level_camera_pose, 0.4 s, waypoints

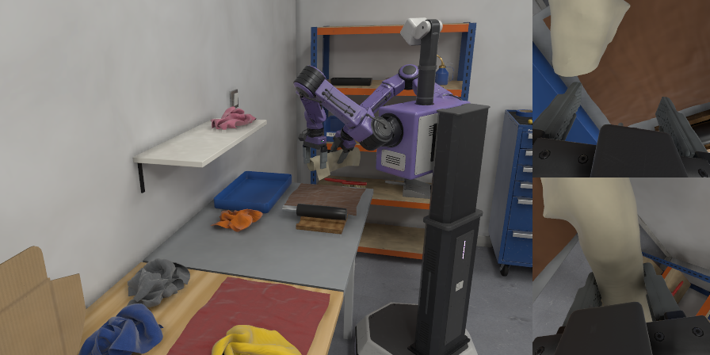R 309 597 2044, -30 86 40, -51 -50 70, 52. L 193 580 1892, 0 100 0, 59 0 -80, 94. Base. Camera 732, -1 32 95, 100 3 0
R577649761470586540449450570052 L548645723500600500559500420094 B500500500

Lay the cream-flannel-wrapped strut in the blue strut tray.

R577649761470586541449449570043 B500500512
